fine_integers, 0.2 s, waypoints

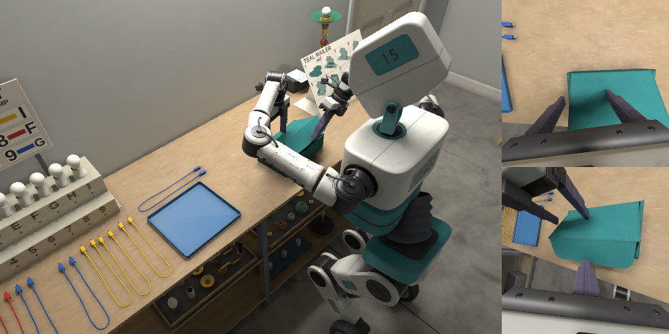R 367 -37 905, 23 44 -87, 1 -89 -45, 0. L 498 51 882, 0 2 -100, 14 -99 -2, 100. Base. Camera -308 919 1858, 54 -48 -69, -71 -71 -6
36740,-3721,90476,-26539,651,-3093,0,49769,5055,88219,-31103,-2214,-27,10040,0,0,0

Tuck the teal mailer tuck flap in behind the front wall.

38540,-4335,88076,-26517,351,-3003,0,49704,5118,88018,-30951,-2611,-55,10022,4,-4,-1
